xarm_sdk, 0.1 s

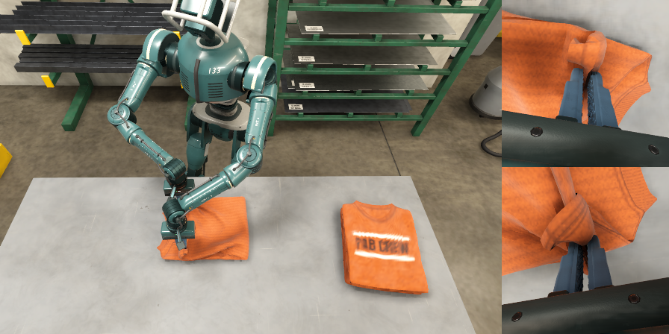R 439 53 859, 1 0 -100, 45 -89 0, 7. L 602 145 859, 8 3 -100, 45 -89 1, 7. Base. Camera 984 550 1974, -58 -22 -79, -39 92 3
right.set_servo_cartesian([439.4, 53.1, 859.4, 179.7, -0.5, 27.0])
right.set_gripper_position(55)
left.set_servo_cartesian([601.6, 145.3, 858.5, 179.7, -5.0, 26.9])
left.set_gripper_position(58)
base.move(0.0, 0.0, 0.0)

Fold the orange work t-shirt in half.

right.set_servo_cartesian([440.4, 52.1, 857.4, 179.7, -0.5, 27.1])
right.set_gripper_position(38)
left.set_servo_cartesian([602.6, 143.3, 856.5, 179.7, -5.1, 26.9])
left.set_gripper_position(41)
base.move(-0.1, 0.1, 0.0)
